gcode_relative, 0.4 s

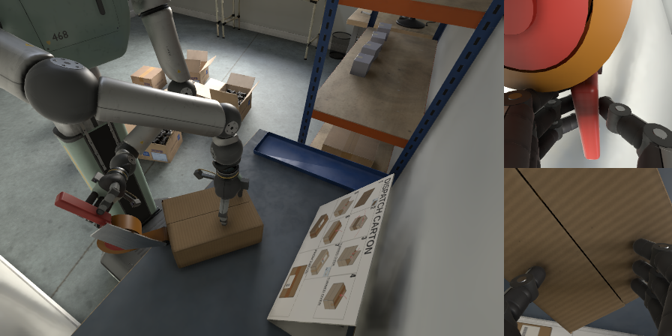R 549 29 122, -2 1 -100, -42 91 1, 90, tips 0 -54 145, 23 53 147, 0 53 146, -23 53 147. L 346 -235 213, 66 -71 25, 43 62 65, 16, tips 0 17 144, 23 -19 148, 0 -16 146, -23 -14 144. Base. Camera 860 -329 776, -38 58 -72, 82 58 4

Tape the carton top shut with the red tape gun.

T1 G91 G1 X0.0 Y0.0 Z0.0 A0.0 B0.0 C0.0 S93.7
T1 M100 (thumb) 0.0 -1.5 0.0
T2 G91 G1 X-3.8 Y4.1 Z9.1 A0.0 B0.0 C0.0 S1.1
T2 M100 (index) 0.0 1.6 -1.1
T2 M100 (middle) 0.0 0.9 -0.2
